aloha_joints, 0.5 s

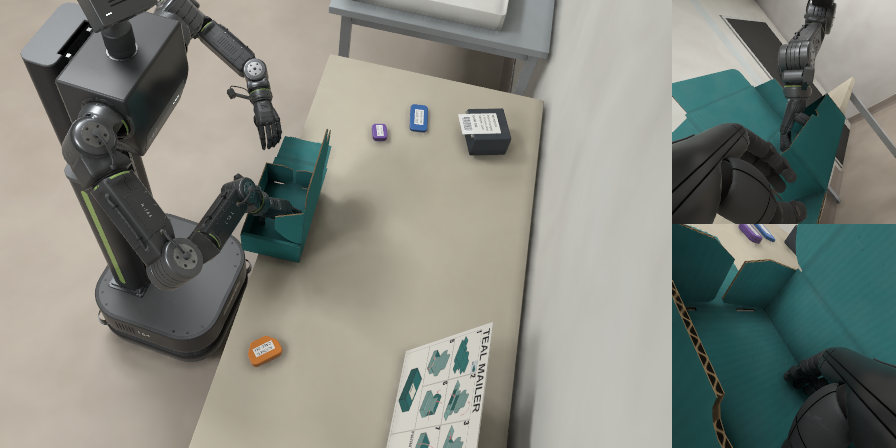R joints 60 31 -104 112 16 -59 74, 412 -1 813, 2 1 -100, 85 53 2, 81, tips 13 -7 103, 18 88 105, 3 90 105, -11 90 102, -24 88 86. L joints -45 45 7 126 109 -35 -78, 290 191 867, 25 -48 -84, -52 67 -53, 17, tips 12 -25 105, 18 -55 106, 3 -54 106, -10 -55 102, -23 -56 92. Torso joints 763. Base. Camera 795 -928 2373, -13 52 -84, 95 32 6
[-0.780, 0.780, 0.118, 2.201, 1.895, -0.613, -1.358, 0.21, 0.012, -0.025, 0.105, 0.018, -0.055, 0.106, 0.003, -0.054, 0.106, -0.010, -0.055, 0.102, -0.023, -0.056, 0.092, 1.049, 0.536, -1.812, 1.963, 0.276, -1.028, 1.284, 1.00, 0.013, -0.007, 0.103, 0.018, 0.088, 0.105, 0.003, 0.090, 0.105, -0.011, 0.090, 0.102, -0.024, 0.088, 0.086, 0.763, 0.000, 0.000, 0.000]

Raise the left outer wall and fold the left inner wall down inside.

[-0.678, 0.290, 0.297, 1.577, 2.342, -1.162, -2.156, 0.21, 0.012, -0.025, 0.105, 0.018, -0.055, 0.106, 0.003, -0.054, 0.106, -0.010, -0.055, 0.102, -0.023, -0.056, 0.092, 1.049, 0.527, -1.817, 1.944, 0.302, -1.019, 1.273, 0.99, 0.014, -0.006, 0.103, 0.018, 0.089, 0.104, 0.004, 0.085, 0.107, -0.011, 0.091, 0.102, -0.024, 0.088, 0.086, 0.763, 0.000, 0.000, 0.000]
